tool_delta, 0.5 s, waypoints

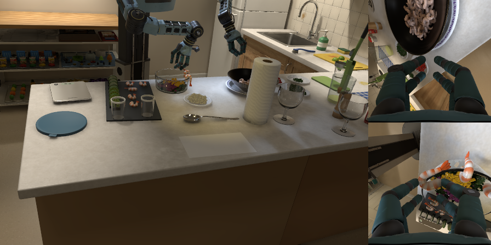R 9 550 1682, -37 92 12, 49 31 -82, 38, tips 19 -27 131, 19 27 131, -19 22 130, -19 -23 130. L 376 497 1846, 49 81 -32, -66 58 47, 15, tips 19 16 131, 19 -15 131, -19 -16 131, -19 15 131. Base. Camera 1570, 4 47 88, 100 -9 0

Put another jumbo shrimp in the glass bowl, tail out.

R501507516500500500485t500503499i500496499m500500500r500499500 L500500500500500500500t500500500i500500500m500500500r500500500 B500500500
